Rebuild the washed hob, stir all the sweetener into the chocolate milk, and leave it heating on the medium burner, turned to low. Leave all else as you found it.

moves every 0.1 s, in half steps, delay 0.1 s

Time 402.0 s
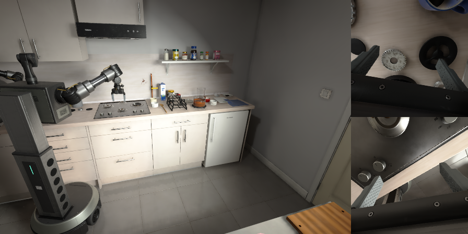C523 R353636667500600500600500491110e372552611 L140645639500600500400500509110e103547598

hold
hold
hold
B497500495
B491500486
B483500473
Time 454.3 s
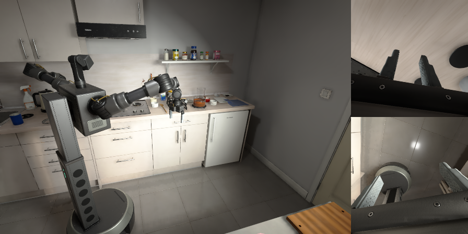C523 R499636556500600500574500433110e481552496 L228647650511599506429503571040e215549594

R504502498 B485499544
B489499532
L505500504 B493499521
hold
R504502498 L505500504
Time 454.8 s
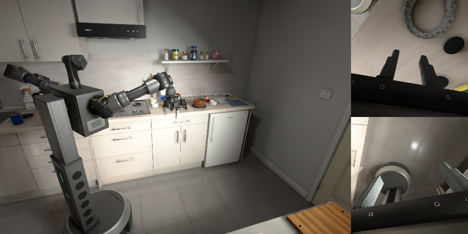C523 R489636571500600500582500443110e478552512 L209647631510599508421503561040e200549570

hold
hold
hold
hold
hold
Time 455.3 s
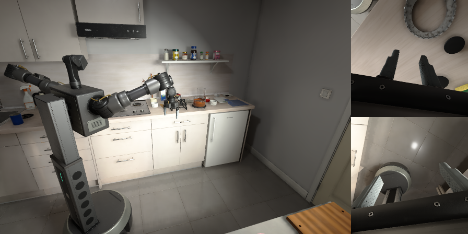C523 R490636571500600500582500443110e478552512 L209647631509599508421503561040e200549570

hold
hold
hold
hold
L485510484496490502500
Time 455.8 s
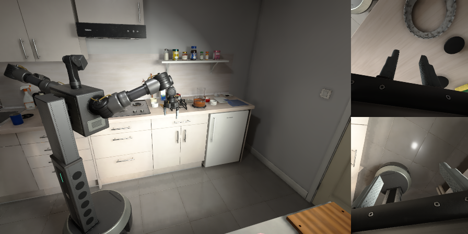C523 R490636571500600500582500443110e478552512 L209647631509599508421503561040e200549570

L470524467492480507500
L453546452489470512500
L451564448488468513500
L462566461490476510500
L479554479495486506500
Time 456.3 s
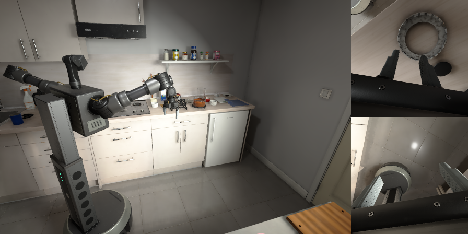C523 R490636571500600500582500443110e478552512 L201657622502600501410501544040e199551570

L492530491
L500510497
hold
hold
hold
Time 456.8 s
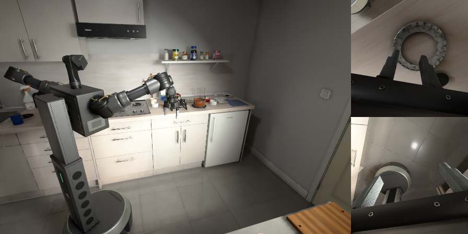C523 R490636571500600500582500443110e478552512 L199662620500600500409500541040e198555571

L518518493
L534534485
L538544483
L528542489
L515538494498500499500
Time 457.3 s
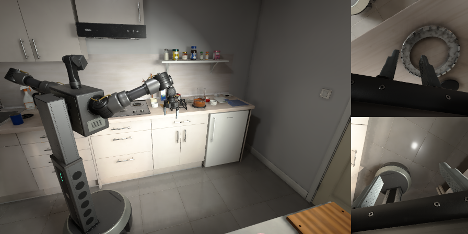C523 R490636571500600500582500443110e478552512 L205668618500600500409500541040e197557572

L507532498
L501520498
hold
L500500500
hold
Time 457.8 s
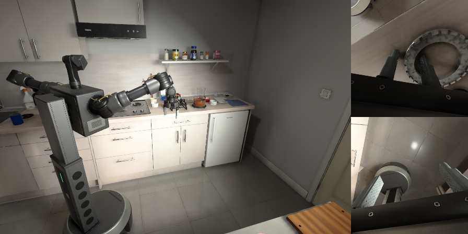C523 R490636571500600500582500443110e478552512 L206674617500600499409501541040e196561575

hold
L500500500500500500460
hold
hold
hold
hold
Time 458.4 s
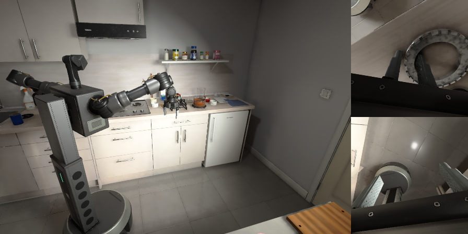C523 R490636571500600500582500443110e478552512 L206674617500600499409500541022e196561575

hold
L500488500
L500466500
L496442502e505472474
L494426505502498501500
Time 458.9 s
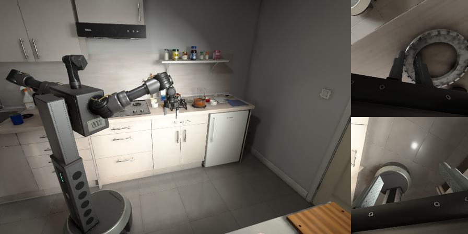C523 R490636571500600500582500443110e478552512 L206672618501600499409501541021e196559574

L475428523502494501500
L447442547500488500500
L420460572500484500500
L405472586500482500500
L410480580502482501500
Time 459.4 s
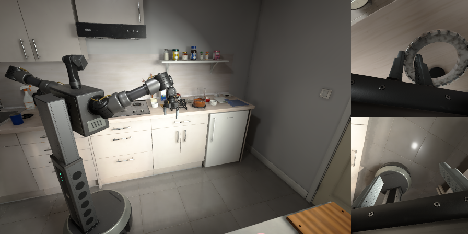C523 R490636570500600500582500443110e478552512 L197657625501600500406501535020e199553574

L431486561502486501500
L458490536500490503500
L482494514
L495496504
hold
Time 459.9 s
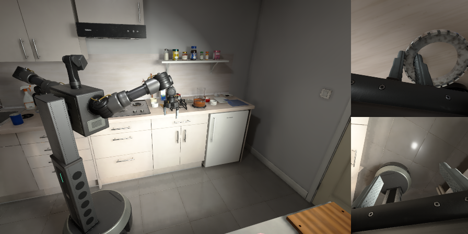C523 R490636571500600500582500443110e478552512 L182654638501600499403501525020e200556586

hold
B500500499
B502500495
B507500485
B513500474
R506504499 L508498503 B519500467
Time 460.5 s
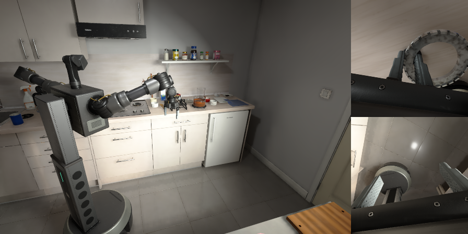C523 R491635567500600500581500441110e479552510 L185654643501600500404501527020e202556590

B524499461
L505498504 B528499452
B532499445
R502500497 B535499439
L503498500 B538499431
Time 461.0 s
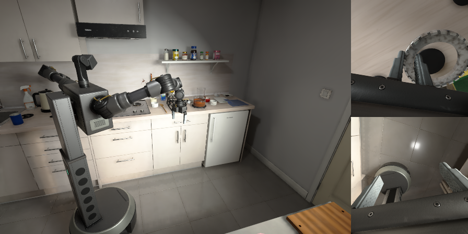C523 R508636547500600500568500427110e484552492 L221654677500600499410501544020e228556622

B539498427
B541498423
L501496498 B542498420
L501496498 B540498421
B538498423
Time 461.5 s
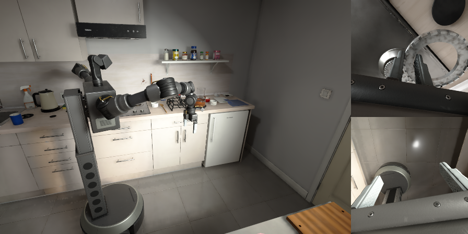C523 R526636511500600500545500411110e488552465 L287654716500600499426501568020e277556661

R498500496 B537498426
B535498431
B532499437
R500500500 B527499446
L496498499 B523499454
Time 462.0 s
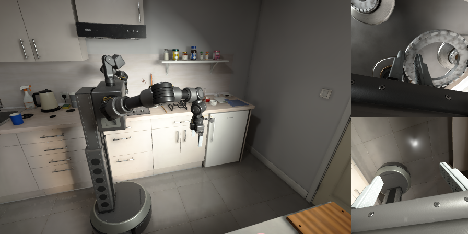C523 R532636474500600500521500402110e483552439 L355654734500600499446501584020e331556684

B518500462
R497498500 L493498500 B513500473
R499498502 B507500484
R499498504 L493498500
hold
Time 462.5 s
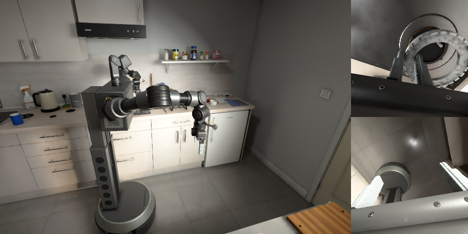C523 R532636457500600500509500400110e480552429 L386654737500600499456500590020e357556689

hold
hold
hold
hold
hold
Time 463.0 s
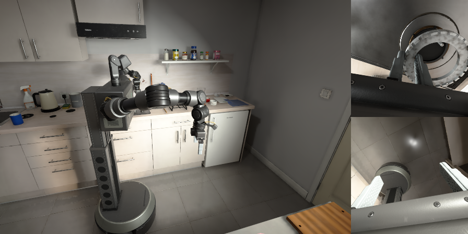C523 R532636457500600500509500400110e479552429 L386653737500600499457501590020e357556689

hold
hold
hold
hold
L497506498
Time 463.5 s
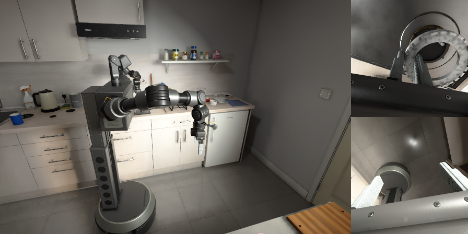C523 R532636457500600500509500400110e479552429 L386654737500600499457501590020e357556689

L492514497
L492522497
L496524499
L498516499
hold
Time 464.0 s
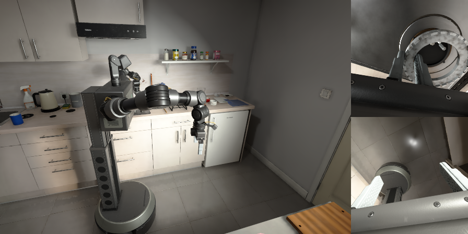C523 R532636457500600500509500400110e479552429 L385657736500600499457501590020e356558689

hold
hold
hold
L500500500
hold
hold
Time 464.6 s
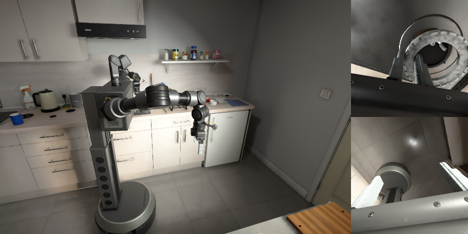C523 R532636457500600500509500400110e479552429 L385658736500600499457501590020e356558689

hold
L499516502
L498532503
L499544504
L498540506
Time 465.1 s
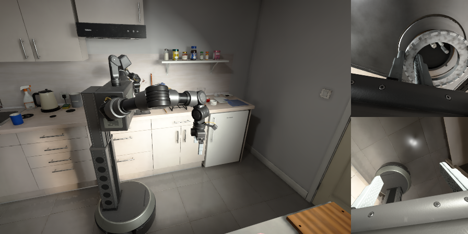C523 R532636457500600500509500400110e479552429 L385663736500600499457501590020e357560690

L499532502
L500522500
L498514499
L498512499
L498508499
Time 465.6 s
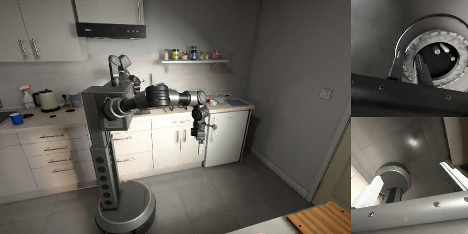C523 R532636457500600500509500400110e479552429 L385669737500600499457501590020e358564692

hold
hold
L500502500500500500514
L500500500
hold
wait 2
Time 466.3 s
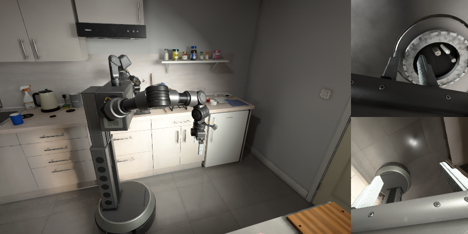C523 R532636457500600500509500400110e479552429 L384670737500600499457500590035e359565692

hold
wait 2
L500486500
L500460500
L497434500500498500540
L492414501500496500540
